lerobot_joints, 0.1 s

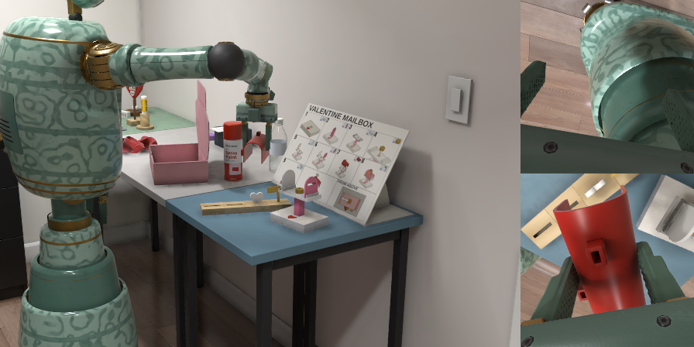R joints 107 57 -112 106 120 -91 30, 460 -302 989, 0 0 -100, 70 -72 0, 53. L joints -34 6 -21 121 22 -99 51, 140 158 703, 0 0 -100, 0 -100 0, 110. Torso joints 357. Base. Camera -628 -1951 1484, 53 80 -28, 83 -55 0
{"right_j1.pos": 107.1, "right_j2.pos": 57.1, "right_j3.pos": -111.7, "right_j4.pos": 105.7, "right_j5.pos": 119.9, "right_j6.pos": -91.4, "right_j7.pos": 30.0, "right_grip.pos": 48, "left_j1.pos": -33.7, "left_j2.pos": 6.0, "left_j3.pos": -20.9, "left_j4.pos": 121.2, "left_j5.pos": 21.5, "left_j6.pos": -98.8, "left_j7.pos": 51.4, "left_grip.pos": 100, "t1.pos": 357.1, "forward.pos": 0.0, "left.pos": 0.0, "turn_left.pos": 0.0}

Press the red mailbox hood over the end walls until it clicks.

{"right_j1.pos": 105.6, "right_j2.pos": 59.3, "right_j3.pos": -108.6, "right_j4.pos": 100.2, "right_j5.pos": 121.3, "right_j6.pos": -94.5, "right_j7.pos": 9.5, "right_grip.pos": 39, "left_j1.pos": -33.6, "left_j2.pos": 5.9, "left_j3.pos": -20.8, "left_j4.pos": 121.2, "left_j5.pos": 21.5, "left_j6.pos": -98.8, "left_j7.pos": 51.4, "left_grip.pos": 100, "t1.pos": 357.2, "forward.pos": 0.1, "left.pos": 0.1, "turn_left.pos": 0.0}
